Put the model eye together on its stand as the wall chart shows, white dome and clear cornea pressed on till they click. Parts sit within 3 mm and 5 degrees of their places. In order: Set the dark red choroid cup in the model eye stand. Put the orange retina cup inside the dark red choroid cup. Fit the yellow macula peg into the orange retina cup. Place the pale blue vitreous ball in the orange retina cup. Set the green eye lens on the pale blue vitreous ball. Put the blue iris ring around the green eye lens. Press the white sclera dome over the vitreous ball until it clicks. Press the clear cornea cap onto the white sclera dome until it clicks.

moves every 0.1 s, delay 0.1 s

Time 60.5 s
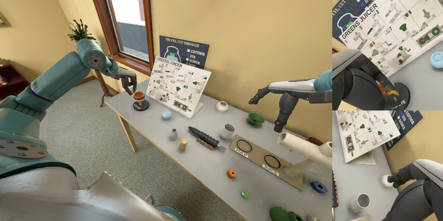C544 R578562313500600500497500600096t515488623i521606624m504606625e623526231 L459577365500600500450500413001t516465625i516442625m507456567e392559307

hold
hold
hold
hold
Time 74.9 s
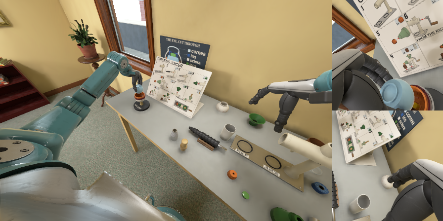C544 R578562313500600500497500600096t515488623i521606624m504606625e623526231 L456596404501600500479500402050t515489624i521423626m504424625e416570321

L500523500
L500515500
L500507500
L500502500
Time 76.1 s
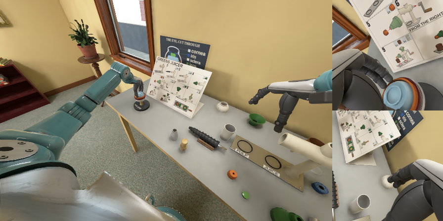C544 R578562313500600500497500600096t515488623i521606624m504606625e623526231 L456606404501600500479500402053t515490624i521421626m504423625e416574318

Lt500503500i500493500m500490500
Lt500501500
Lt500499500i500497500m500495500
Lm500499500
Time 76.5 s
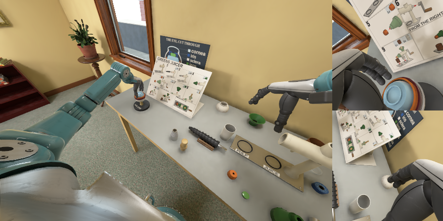C544 R578562313500600500497500600096t515488623i521606624m504606625e623526231 L456606404501600500479500402064t515493624i521415626m504414625e416574318

Lm500501500
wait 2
L501492500t500494500i500504500m500505500
L502483499500502500500t500489500i500509500m500511500e497491504
L507472495500507500500i500510500
L515466490500514500500t500496500i500504500m500505500
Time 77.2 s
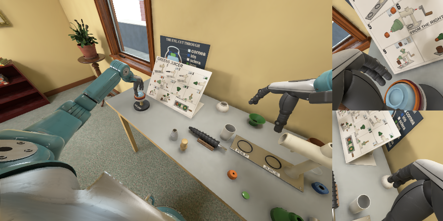C544 R578562312500600500497500600096t515488623i521606624m504606625e623526231 L457603404501600500478500403054t515487624i521418626m504419626e415572319

L527466480500519500500t500501500i500501500
L536472469499521500500t501494499i500506499m500503499
L543480460499520500500t500499500i500503500m500501500
L546486455500518500500t500494499i500505499m500503499
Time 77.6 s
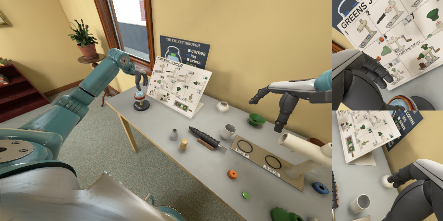C544 R578562312500600500497500600096t515488623i521606624m504606625e623526231 L467589395501600500454500411043t515482624i521424626m504425625e415569321

L547491453500517500500t500501500i500499500m500499500
L547494452499516500500
L547496452499515500500
L547498452499515499500
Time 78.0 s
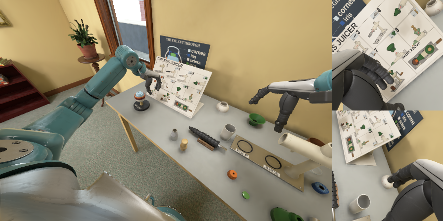C544 R578562312500600500497500600096t515488623i521606624m504606625e623526231 L486585376500600500434500425039t515480624i521427625m504426625e418571322

L547500453499516499500
L547502453499516500500
L547504453500516500500
L547507454500516500500
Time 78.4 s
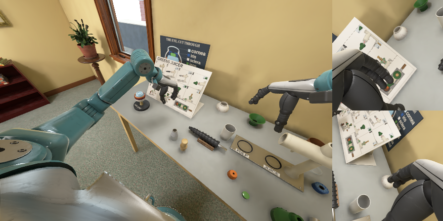C544 R578562312500600500497500600096t515488623i521606624m504606625e623526231 L506585356500600499418500442040t515480624i521426625m504425625e428575323

L546510454500515500500
L545513453499513500500
L543516453499511499500
L542519453500509499500
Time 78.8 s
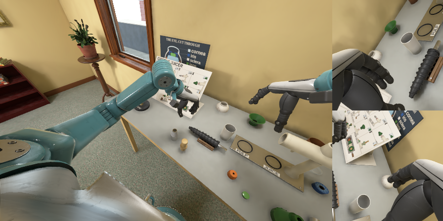C544 R578562312500600500497500600096t515488623i521606624m504606625e623526231 L526589336499600500408499461040t515480624i521426625m504425625e443579323

L541521452500507500500
L540521451500506500500
L539522451500505500500
L538523452500504499500
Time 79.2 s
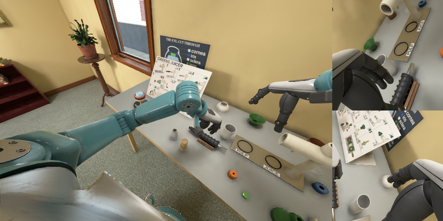C544 R578562312500600500497500600096t515488623i521606624m504606625e623526231 L544597315499600500404499472040t515480624i521426625m504425625e458585319

L538523452500503499500
L538524451500503500500
L537524450
L536523451500502499500e532497482
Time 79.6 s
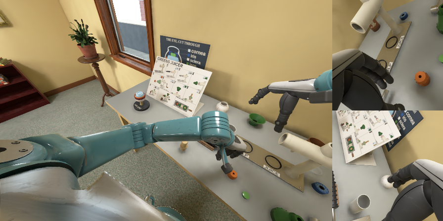C544 R578562312500600500497500600096t515488623i521606624m504606625e623526231 L560607295499600500403499477040t515480624i521426625m504425625e474590309

L533522455e530485493
L529520462e529480497
L521515472e523483497
L514509482e516487499
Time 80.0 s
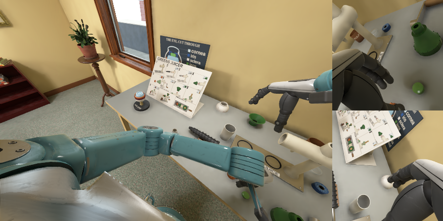C544 R578562313500600500497500600096t515488623i521606624m504606625e623526231 L574617275500600500402500479040t515480624i521426625m504425625e487586304

L506504492e508492500
hold
hold
hold
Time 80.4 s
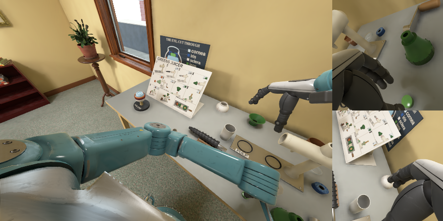C544 R578562313500600500497500600096t515488623i521606624m504606625e623526231 L578619271500600500402500479040t515480624i521426625m504425625e492582303

L501506500
L501513501e499499502
L500521501e499497504
L500526502e498502501
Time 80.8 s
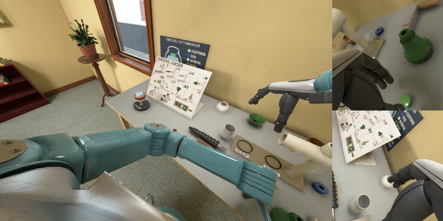C544 R578562313500600500497500600096t515488623i521606624m504606625e623526231 L578622271500600500402500479040t515480624i521426625m504425625e491582303

L500524501
L500517500
L500508500
hold
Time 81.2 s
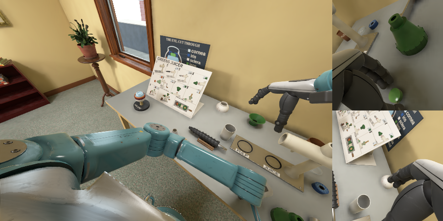C544 R578562312500600500497500600096t515488623i521606624m504606625e623526231 L578631271500600500402500479040t515480624i521426625m504425625e490584303

L500501500
hold
Lt500498500i500503500m500502500
Lt500496500i500505500m500504500
Lm500504500
Lt500497500i500505500m500504500
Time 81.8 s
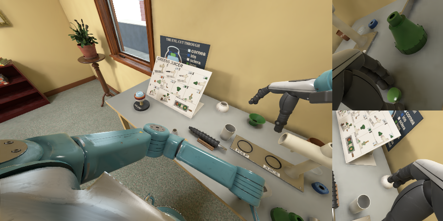C544 R578562312500600500497500600096t515488623i521606624m504606625e623526231 L578632271500600500402500479035t515478624i521428625m504428625e490584303

Lt500497500i500505500m500504500
Li500505500m500504501
Lt500497501i500506500m500504501
Lt499497500i500506499m500505500
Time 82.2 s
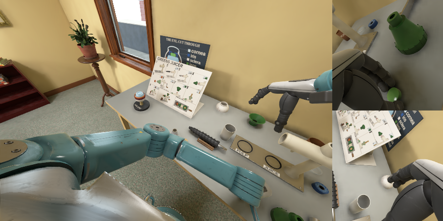C544 R578562312500600500497500600096t515488623i521606624m504606625e623526231 L578631271500600500402500479028t516475624i521433626m504432625e490584303

Lt499496500i500506499m500506499
Lt500495500i500506500m500506500
Lt499500500i500499500m500505500
Lm500505500
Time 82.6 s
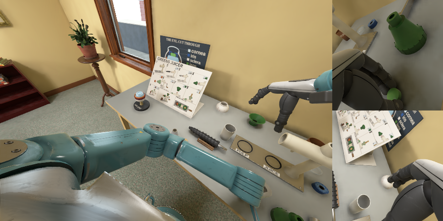C544 R578562312500600500497500600096t515488623i521606624m504606625e623526231 L578631271500600500402500479020t515473625i521438626m504439625e490584303

Lt500496499i500503499m500500499
Lt500494499i500505499m500500499
hold
Li500503500
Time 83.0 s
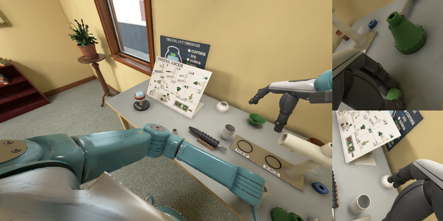C544 R578562312500600500497500600096t515488623i521606624m504606625e623526231 L578631271500600500402500479019t515473625i521439625m504440625e490584303

hold
hold
hold
L500493501
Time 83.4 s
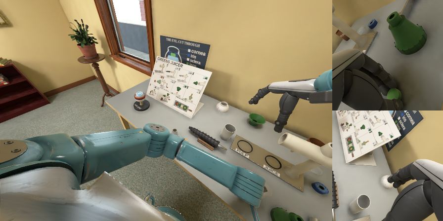C544 R578562312500600500497500600096t515488623i521606624m504606625e623526231 L578631271500600500402500479018t515473625i522439626m504440625e490584303

L499484503
L495474510500501500500
L490467518e494478524
L483464529e487469534
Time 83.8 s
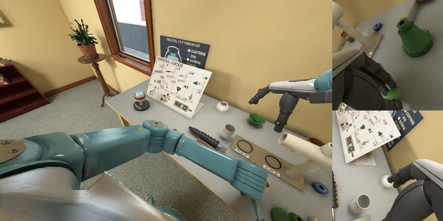C544 R578562312500600500497500600096t515488623i521606624m504606625e623526231 L576624274500600500402500479018t515472625i522439626m504439625e490582305

L477463539
L472465545500499501500
L468469547500498501500
L466474549500495500500
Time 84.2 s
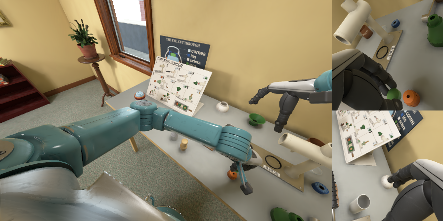C544 R578562312500600500497500600096t515488623i521606624m504606625e623526231 L566608290500600500402500479018t515472625i522439626m504439625e481571319

L464479550500493500500
L463483551500491501500
L461486551500490501500t501495499i499504498
L460489550500488501500
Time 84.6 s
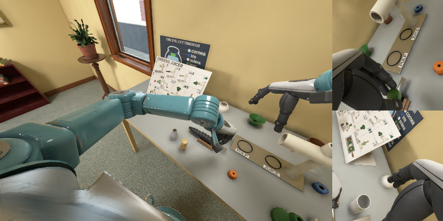C544 R578562312500600500497500600096t515488623i521606624m504606625e623526231 L551600312500600500405500468018t515472625i522439626m504439625e462566328

L459491549500487500500
L457493548500485500500
L455494547500485501500
L454494546500484501500
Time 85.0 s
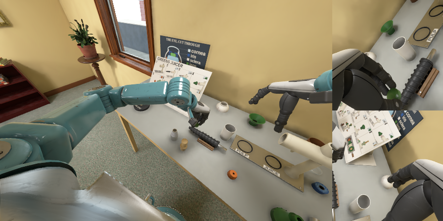C544 R578562312500600500497500600096t515488623i521606624m504606625e623526231 L533596332500600500413500450018t515472625i521439625m504439625e442563331

L454495545500483501500
L453496544500482500500
L452497544500482500500e463489491
L451499544500483501500e466488490
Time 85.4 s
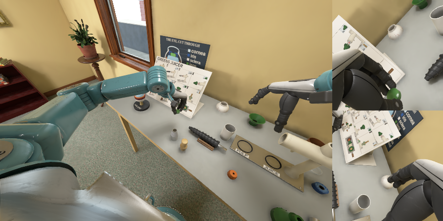C544 R578562312500600500497500600096t515488623i521606624m504606625e623526231 L513594352500600499429499430018t515472625i521439625m504439625e425560329

L451500543501484501500
L452501543501484500500
L452501544500485500500
L452501545500486500500
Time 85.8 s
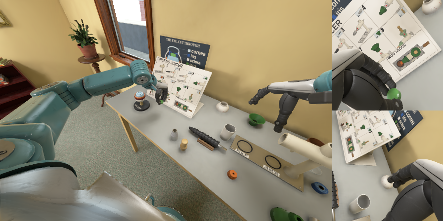C544 R578562313500600500497500600096t515488623i521606624m504606625e623526231 L492594370500600499447499415018t515472625i521439625m504439625e412556324

L452503544500486501500
L453503544500486501500
L454503544501487500500
L458503541501489500500e498496500
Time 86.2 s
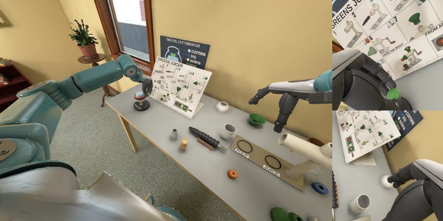C544 R578562313500600500497500600096t515488623i521606624m504606625e623526231 L472595389500600498466499406018t515472625i521439625m504439625e407554321

L464504535501490500500e502496503
L474502526501493501500
L483501516500496501500
L492501508500498500500
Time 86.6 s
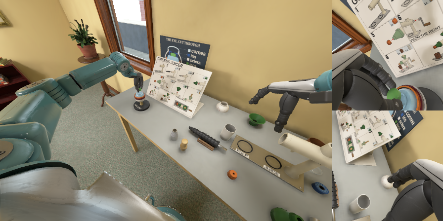C544 R578562312500600500497500600096t515488623i521606624m504606625e623526231 L458596402500600499477499403018t515472625i521439625m504439625e407553322

hold
L500500500
hold
L500501500
L501507499501500500500
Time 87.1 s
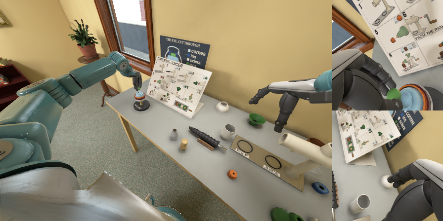C544 R578562312500600500497500600096t515488623i521606624m504606625e623526231 L456596404500600499479499402018t515472625i521439625m504439625e407553322

L501513499
L501516499
L501515499
L501510499
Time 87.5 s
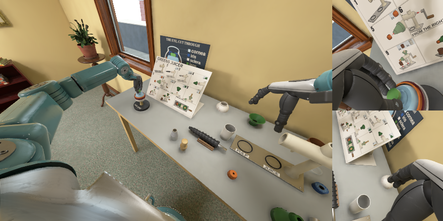C544 R578562312500600500497500600096t515488623i521606624m504606625e623526231 L457602403500600500479500402018t515472625i521439625m504439625e407554322

L500504500
hold
hold
Lt501496499i500503499
Lt500499500i500501500
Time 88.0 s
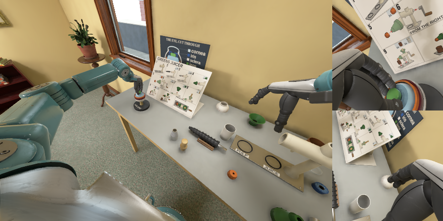C544 R578562312500600500497500600096t515488623i521606624m504606625e623526231 L457603403500600500479500402018t515472625i521439625m504440625e407555321

Lt500501500i500499500m500499500
Lt500501500i500499500m500498500
Lt500502500i500498500m500497500
Lt500502500i500497500m500496500
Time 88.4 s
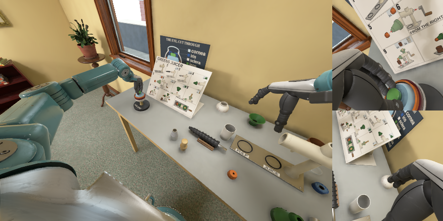C544 R578562312500600500497500600096t515488623i521606624m504606625e623526231 L457603403500600500479500402021t515474625i521438625m504439624e407555321

Lt500505500i500494500m500492501
Lt500502500i500494500m500492501
Lm500495501
Lm500498500
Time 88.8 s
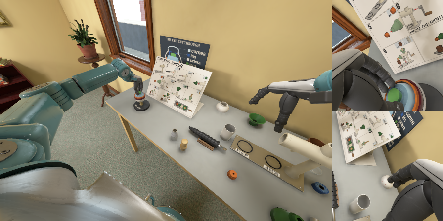C544 R578562312500600500497500600096t515488623i521606624m504606625e623526231 L457603403500600500479500402030t515477625i521432625m504432625e407555321

hold
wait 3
R499501500500501502500
R496501500500502505500
R493502499500504509500
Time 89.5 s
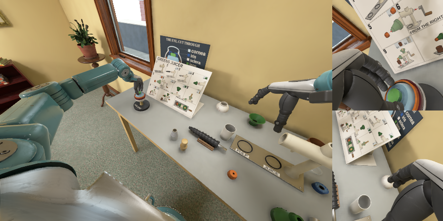C544 R577562312498600500498500600096t515488623i521606624m504606625e623526231 L457603403500600500479500402032t515477625i521430625m504430625e407555321

R491503499500506512500e502503496
R489503499499508516500e503503494
R486503499499509520500e503506494
R485503499498511524500e504508492
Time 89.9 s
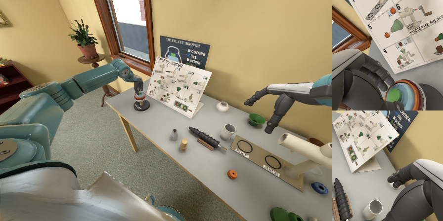C544 R572563312478598500508501600096t515488623i521606624m504606625e624528230 L457604403500600500479500402032t515477625i521430625m504430625e407555321

R484500499497514527500e504510492
R483498498495516531500e504510491
R483496499494517534500e505510488
R485492499493519537500e505511486
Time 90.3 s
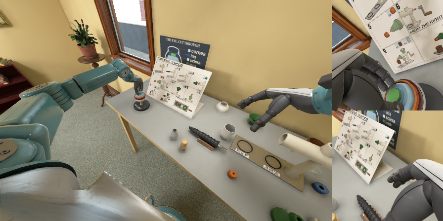C544 R564562312441581504526514596096t515488623i521606624m504606625e626532226 L457604403500600500479500402032t515477625i521430625m504430625e407555321

R488489500491520540500e505512485
R492486501489522543500e504511485
R497485503486523546500e504511484
R503483504484523549500e504512482
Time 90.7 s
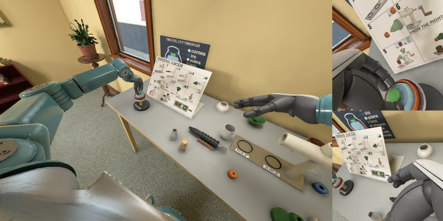C544 R558555313408535520535546581096t515488623i521606624m504606625e628536220 L457603403500600500479500402032t515477625i521430625m504430625e407555321

R510482505483524551500
R517481506482524553500
R526481507481524557500
R535480509482524561500
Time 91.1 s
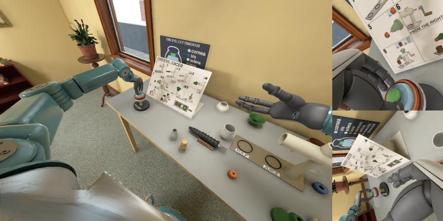C544 R564545316418474551508583555096t515488623i521606624m504606625e629541212 L457603403500600500479500402032t515477625i521430625m504430625e407555321

R545479510485524564500
R555476512489524567500
R563472513496523566500e500508493
R568468512503523563500
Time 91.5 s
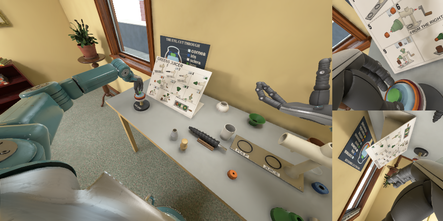C544 R587534322488439578446570547096t515488623i521606624m504606625e629545206 L457603403500600500479500402032t515477625i521430625m504430625e407555321

R570462510510523559500
R572460508513523557500
R571462506515522558500
R566470503515519559500
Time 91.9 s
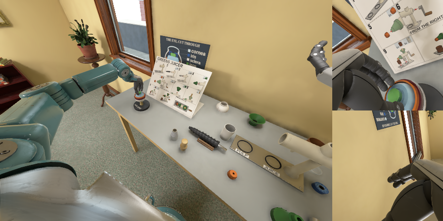C544 R620519325564452561432503574096t515488623i521606624m504606625e629547209 L457603403500600500479500402032t515477625i521430625m504430625e407555321

R555482500514515559500
R542494499512511557500e495502526
R530503499510508554500e494503524
R520511499508506552500e494502521
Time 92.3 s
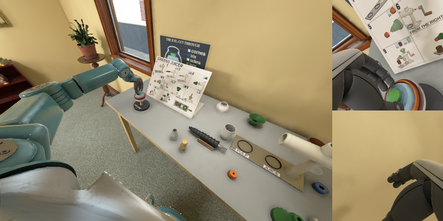C544 R643515324591513540473445579096t515488623i521606624m504606625e627547220 L457603403500600500479500402032t515477625i521430625m504430625e407555321

R512518498505505549500e495501517
R506525497501505545500e495503516
R502530496497505541500e495503514
R498536493493504538500e495505512
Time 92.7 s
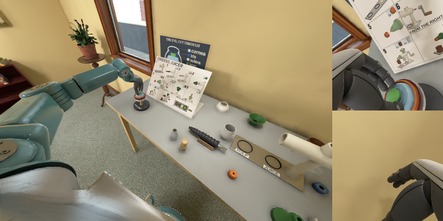C544 R647526323564568535522439576096t515488623i521606624m504606625e625548228 L457603403500600500479500402032t515477625i521430625m504430625e407555321

R495539489489503534500e495507510
R492540486486502529500e496508507
R491537485485501524500e496507506
R491532485486499520500e497507505
